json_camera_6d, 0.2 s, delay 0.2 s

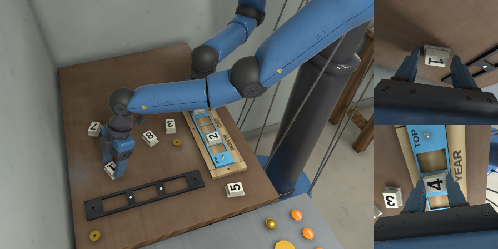R 39 -62 1045, -5 55 83, 95 -24 22, 39. L -217 121 904, -25 79 55, 65 56 -51, 60. Base. Camera 782, 0 -67 -75
{"right": {"position": [0.039, -0.062, 1.045], "rotation": [-0.322, -0.797, 0.511, 0.945, -0.241, 0.219], "gripper": 0.039}, "left": {"position": [-0.217, 0.121, 0.904], "rotation": [0.718, -0.228, 0.658, 0.649, 0.563, -0.512], "gripper": 0.060}, "base": [0.000, 0.000, 0.000]}

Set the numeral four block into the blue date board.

{"right": {"position": [0.039, -0.059, 1.049], "rotation": [-0.322, -0.796, 0.512, 0.945, -0.241, 0.220], "gripper": 0.030}, "left": {"position": [-0.218, 0.122, 0.905], "rotation": [0.717, -0.227, 0.659, 0.648, 0.564, -0.511], "gripper": 0.060}, "base": [0.000, 0.000, 0.000]}
